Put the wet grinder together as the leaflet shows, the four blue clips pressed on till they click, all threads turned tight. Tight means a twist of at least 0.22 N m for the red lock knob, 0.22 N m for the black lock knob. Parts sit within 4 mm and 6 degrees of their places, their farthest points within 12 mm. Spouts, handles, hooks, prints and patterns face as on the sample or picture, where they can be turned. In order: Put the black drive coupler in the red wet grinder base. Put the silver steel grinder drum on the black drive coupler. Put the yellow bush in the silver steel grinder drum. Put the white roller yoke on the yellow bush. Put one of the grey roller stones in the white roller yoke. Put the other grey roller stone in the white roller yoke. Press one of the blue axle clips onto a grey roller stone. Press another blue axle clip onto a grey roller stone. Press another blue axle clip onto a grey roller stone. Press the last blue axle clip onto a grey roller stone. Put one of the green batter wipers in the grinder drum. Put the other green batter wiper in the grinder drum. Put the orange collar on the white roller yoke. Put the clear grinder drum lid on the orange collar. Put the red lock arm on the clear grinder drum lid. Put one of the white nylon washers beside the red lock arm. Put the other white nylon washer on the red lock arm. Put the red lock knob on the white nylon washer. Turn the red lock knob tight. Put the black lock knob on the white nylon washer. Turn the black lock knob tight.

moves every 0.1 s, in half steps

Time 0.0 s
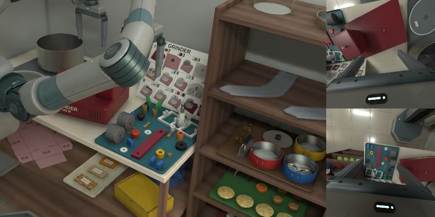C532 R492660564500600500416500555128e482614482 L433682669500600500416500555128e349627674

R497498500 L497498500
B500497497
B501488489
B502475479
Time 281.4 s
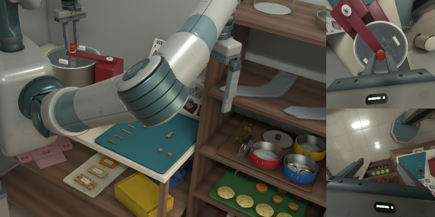C532 R538632474500600500441500581128e500587401 L414683655500600501427501432033e330629663

L499518496498538501500
hold
hold
hold
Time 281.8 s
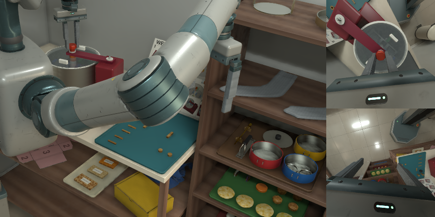C532 R538632474500600500441500581128e500587401 L414683655500600500414500449033e330629663

hold
L499518496500534500500
L499518496500558500500
L499518496500556500500
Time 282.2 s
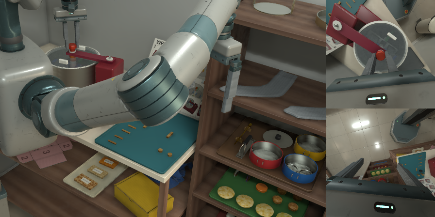C532 R538632474500600500441500581128e500587401 L414683655500600501407500464033e331629663

hold
L499518496497518499500
hold
hold
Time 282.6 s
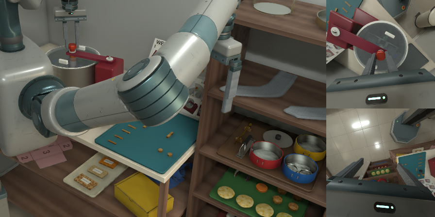C532 R538632474500600500441500581128e500587401 L414683655500600501404500471033e331630663

hold
L499508496497504499500
L499500496497500499515
L499498496
hold
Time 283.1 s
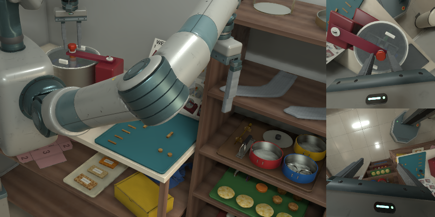C532 R538632474500600500441500581128e500587401 L414683655500600500404500471048e331630663

hold
L499490496500500500500
L504460494500496500500
L516430492500492500500e526456501
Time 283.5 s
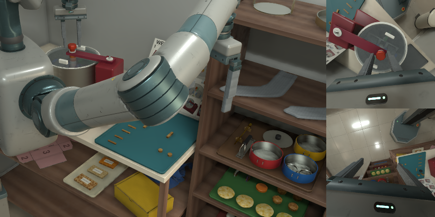C532 R537632474500600500441500581128e500587401 L414680655500600500405500470048e331629663

L546426481500484500500e551440507
L574442469500478500500
L586468462500468500500
L584484463500460500500
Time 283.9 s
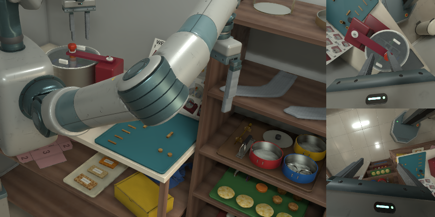C532 R538632474500600500441500581128e500587401 L426671650500600500410500457048e341619665

L583494466500456500500
L585496465500454500500
L594496460500454500500e602452499
L601498457501452497500e608450493
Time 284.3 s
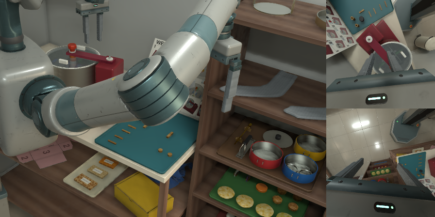C532 R538632474500600500441500581128e500587401 L440670644499600500424499435048e357612665

L607500455501452497500e613452489
L607502455501452497500e613458484
L603508456499454498500e612464481
L598516460499454498500e606476481
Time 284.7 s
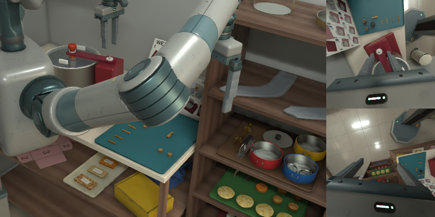C532 R538632474500600500441500581128e500587401 L459671637499600500444500417048e375604663

L591526463499454498500e599486481
L583536466499452498500e593494481
L574548469499452498500
L566558472499452498500
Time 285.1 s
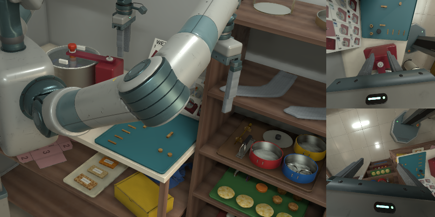C532 R538632474500600500441500581128e500587401 L473678631499600500469500405048e391602660

L559570476501454497500
L552580479501454497500
L543592482502454499500
L535600485499452498500e559536493
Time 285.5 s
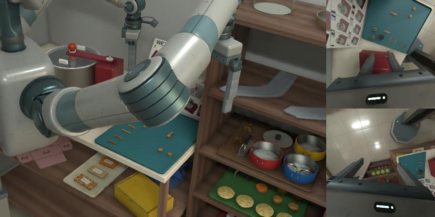C532 R538632474500600500441500581128e500587401 L481689628500600500492500400048e403606658

L531608487499452498500e556540495
L528612488499454498500
L526614489499454498500
L524616489499454498500
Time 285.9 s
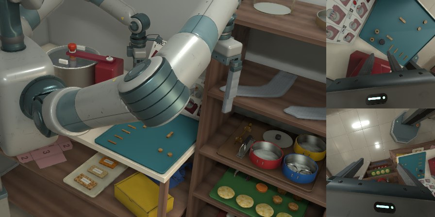C532 R538632474500600500441500581128e500587401 L486708626500600500519500402048e412613657

L524616489500452500500
L524614489502454499500e555560488
L523606492502458499500e552554485
L520592491501462497500
